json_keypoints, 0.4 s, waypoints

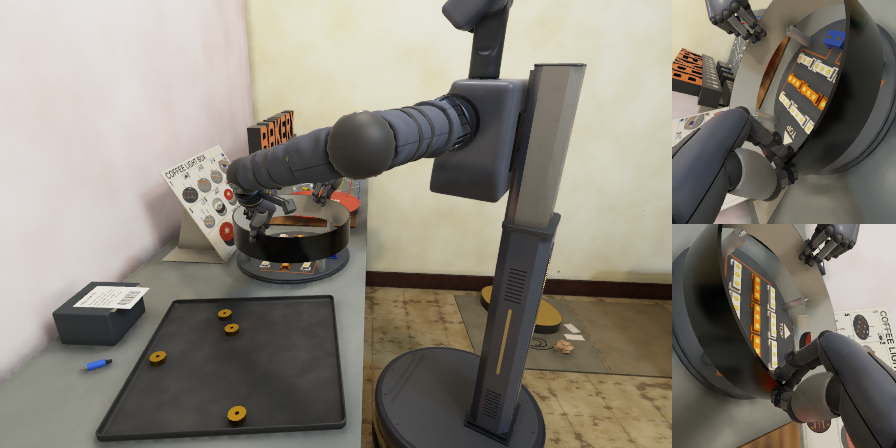R 458 104 125, 38 -1 -93, 11 99 3, 0, tips 15 40 124, 24 52 125, 6 54 125, -10 43 56, -22 42 51. L 435 417 124, 37 7 -93, -24 97 -2, 0, tips 15 -38 124, 24 -50 126, 6 -53 125, -10 -43 56, -22 -42 51. Base. Camera -214 1023 504, 52 -77 -37, -83 -56 0
{"right": {"points": [412.3, 105.4, 236.5, 456.8, 93.7, 125.1, 458.9, 113.6, 125.7], "thumb": [14.5, 39.9, 124.2], "index": [23.9, 52.0, 125.0], "middle": [5.5, 54.4, 125.1], "ring": [-10.4, 42.8, 55.8], "little": [-21.8, 41.6, 51.1]}, "left": {"points": [390.8, 408.1, 235.7, 432.7, 426.6, 124.3, 437.5, 407.2, 124.7], "thumb": [14.8, -38.5, 124.1], "index": [23.8, -50.0, 125.6], "middle": [5.9, -53.4, 125.0], "ring": [-9.8, -43.0, 55.7], "little": [-21.9, -41.6, 50.9]}, "base": [0.0, 0.0, 0.000]}

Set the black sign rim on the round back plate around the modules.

{"right": {"points": [411.8, 104.9, 197.1, 456.3, 93.3, 85.8, 458.5, 113.2, 86.4], "thumb": [18.1, 60.2, 116.1], "index": [22.7, 47.3, 123.3], "middle": [5.1, 42.6, 119.2], "ring": [-10.6, 43.2, 55.5], "little": [-21.4, 41.5, 51.1]}, "left": {"points": [390.6, 407.9, 196.3, 432.4, 426.6, 84.9, 437.2, 407.2, 85.3], "thumb": [18.8, -60.4, 115.1], "index": [21.0, -40.1, 120.7], "middle": [5.4, -45.3, 120.9], "ring": [-9.9, -43.2, 55.4], "little": [-21.3, -40.8, 51.8]}}
